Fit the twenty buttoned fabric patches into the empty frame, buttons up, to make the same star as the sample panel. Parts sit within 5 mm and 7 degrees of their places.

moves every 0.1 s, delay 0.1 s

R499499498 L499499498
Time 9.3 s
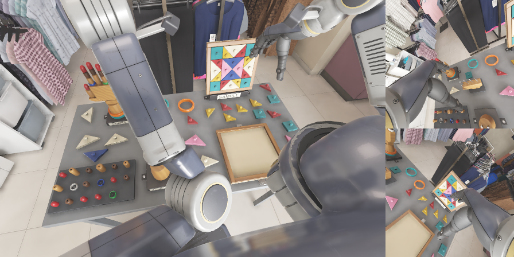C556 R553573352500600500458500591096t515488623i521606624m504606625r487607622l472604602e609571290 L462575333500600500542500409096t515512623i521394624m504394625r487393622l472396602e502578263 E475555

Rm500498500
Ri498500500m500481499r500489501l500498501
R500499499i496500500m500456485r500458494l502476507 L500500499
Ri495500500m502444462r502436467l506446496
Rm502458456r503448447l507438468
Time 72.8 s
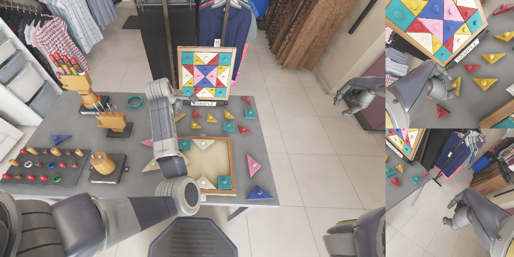C555 R618599335500600500486500599014t515526625i516567626m506544574r490540566l479540559e626549232 L483640369501600499484499401015t515474624i515433626m506456574r490460566l479461560e490612272 E502555

L496509505
L499503500501499500500
hold
hold
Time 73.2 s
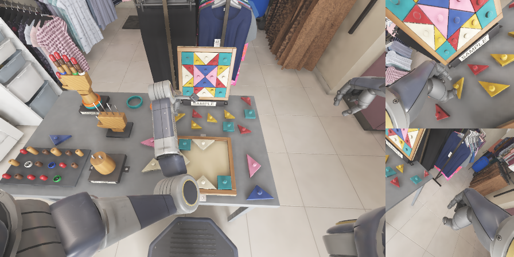C555 R618599335500600500486500599014t515526625i516567626m506544574r490540566l479540559e626549232 L483642371500600500488500401015t515474624i515433626m506456574r490460566l479461560e489612272 E502555

L499505499
L499510498
L499512498
L499510499t500497500i501506499
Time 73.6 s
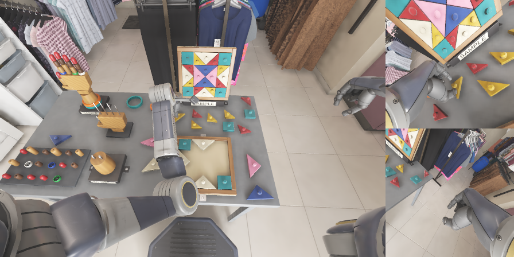C555 R618599335500600500486500599014t515526625i516567626m506544574r490540566l479540559e626549232 L483646371500600500488500401015t515474624i515433626m506456574r490460566l479461560e488614271 E502555

L499506499t500496500i501507499
L499503499t500496500
Lt500496500i500504500
Lt500496500i500503500
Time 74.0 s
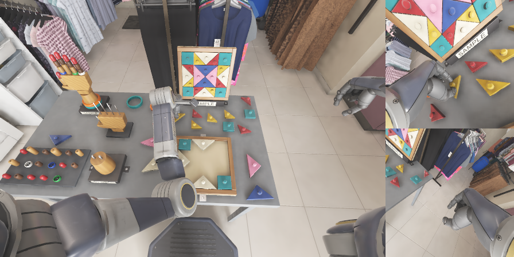C555 R618599335500600500486500599014t515526625i516567626m506544574r490540566l479540559e626549232 L483648371500600500488500401008t515470624i516439625m506456574r490460566l479461560e488614270 E502555

Li500503500
Lt500496500i500502500
Lt500496500i500499500
Lt500497499i500503499m500500499
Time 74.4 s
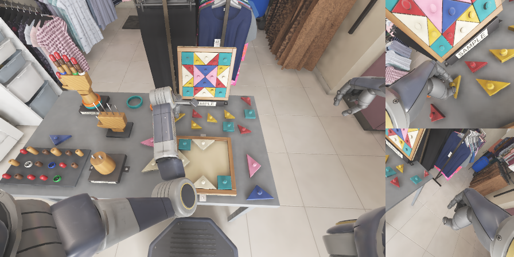C555 R618599335500600500486500599014t515526625i516567626m506544574r490540566l479540559e626549232 L483648371500600500488500401004t515467625i516440626m506456574r490460566l479461560e488614270 E502555

L499498499t500494498i501508498m500500497r500499498l500499498
L499490500t501490497i502512496r500500497l501500497e505494503
L500480498500501500500t501490497m500500497r500500497l501499497
L504474491500506500500t501489497m500500497r500500497l501499497
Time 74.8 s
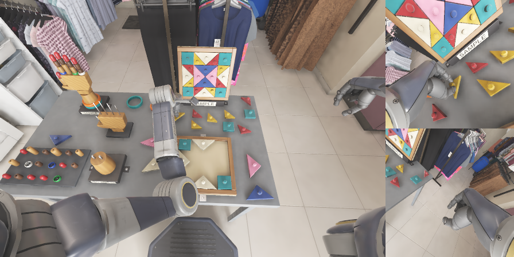C555 R618599335500600500486500599014t515526625i516567626m506544574r490540566l479540559e626549232 L483644370500600500488500401003t515467624i516443625m506456572r490460564l479461557e489612271 E502555

L508474482500514500500m500500497r500500497
L514481469500521500500m500500497r500500497l500500498
L518491458500526500500m500500497r500500497l500500498
L521497453499528500500e495514478
